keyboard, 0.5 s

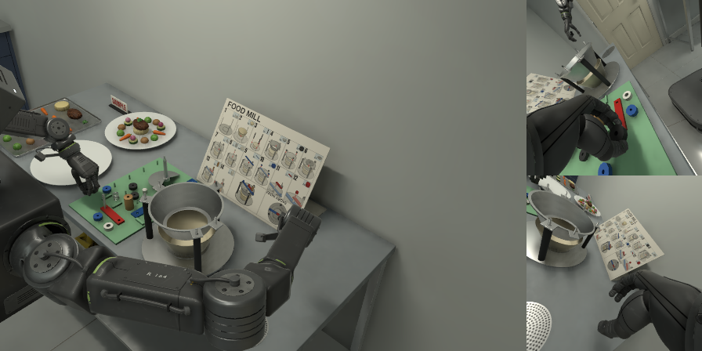R 97 851 825, 0 100 0, 2 0 100, 40, tips 13 14 105, 20 66 105, 5 66 105, -8 34 55, -18 33 50. L -492 983 1185, 0 100 0, -89 0 46, 22, tips 13 -21 104, 20 -54 105, 6 -56 105, -8 -33 50, -18 -33 45. Base. Camera 1063, 3 60 80, 100 -5 0

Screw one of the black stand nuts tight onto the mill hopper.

R> x1 L> d99 r81 s69 q14 x16 thumb 1 -2 -1 index -1 2 0 middle -1 2 -1 ring 0 -1 -1 little 0 -1 -1
